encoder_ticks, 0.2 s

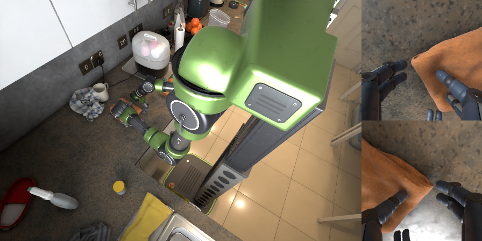R joints -24 7 80 16 -47 160, 528 9 940, 0 7 -100, -79 -61 -5, 47, tips 0 -32 146, 12 31 147, -12 31 147. L joints -8 3 86 25 -53 147, 533 111 942, -1 -7 -100, 83 -56 4, 47, tips 0 33 146, 12 -31 147, -12 -31 147. Torso joints 838. Base. Camera 3 482 1903, 23 -49 -84, -84 -54 9
1779,2129,2963,2232,1511,3872,47,0,-32,146,12,31,147,-12,31,147,1957,2080,3027,2331,1440,3715,47,0,33,146,12,-31,147,-12,-31,147,838,0,0,2048

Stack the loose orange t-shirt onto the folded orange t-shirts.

1778,2130,2948,2236,1525,3867,46,0,-32,146,12,31,146,-12,31,147,1956,2081,3013,2335,1454,3708,47,0,32,146,12,-31,146,-12,-32,147,838,0,0,2048
